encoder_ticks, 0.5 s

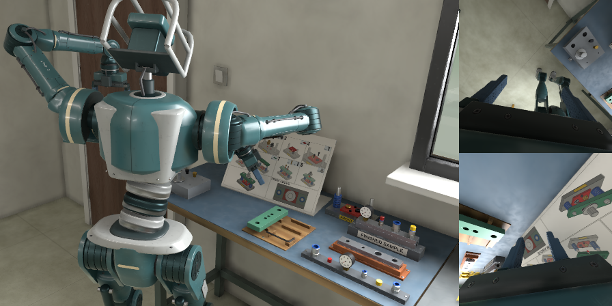R joints 91 50 -115 116 -120 91 140, 422 -299 904, 18 -47 -87, 93 38 -1, 45. L joints -16 133 31 116 131 -80 40, 365 268 1161, 0 0 -100, 0 -100 0, 110. Torso joints 426. Base. Camera -1137 -439 1597, 92 16 -36, 18 -98 5
3089,2612,742,3372,685,3087,3638,45,1863,3559,2406,3364,3535,1133,2506,110,426,0,0,2048

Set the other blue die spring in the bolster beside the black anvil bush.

3060,2424,776,3207,791,3137,3772,45,1863,3559,2406,3364,3536,1134,2506,110,426,0,0,2048
